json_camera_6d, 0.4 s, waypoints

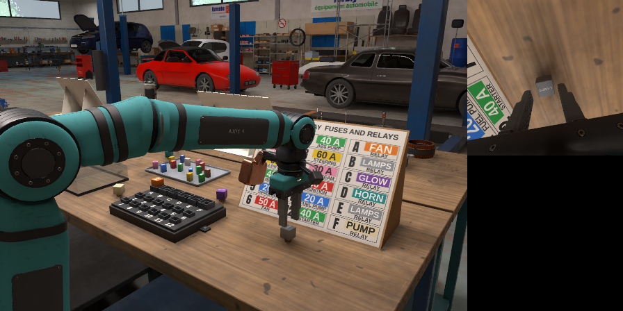R 138 156 948, 1 96 29, -70 21 -68, 40. Base. Camera 483, -1 -96 -28
{"arm": {"position": [0.138, 0.156, 0.948], "rotation": [0.714, 0.197, -0.672, -0.700, 0.210, -0.682], "gripper": 0.040}, "base": [0.000, 0.000, 0.000]}

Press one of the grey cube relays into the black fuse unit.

{"arm": {"position": [0.137, 0.164, 0.951], "rotation": [0.714, 0.197, -0.672, -0.700, 0.210, -0.682], "gripper": 0.040}, "base": [0.000, 0.000, 0.000]}
